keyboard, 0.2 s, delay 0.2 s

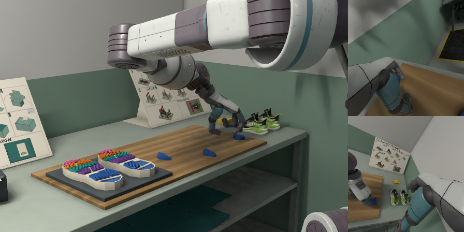R 388 206 1727, 0 100 0, -31 0 95, 119, tips 21 -14 152, 30 130 154, 6 130 155. L 199 493 1696, 1 100 -1, -97 1 -23, 28, tips 24 -25 134, 25 -91 135, 9 -54 93. Base. Camera 539, 0 24 97, 100 0 0

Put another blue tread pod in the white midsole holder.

L> d17 f2 w18 e5
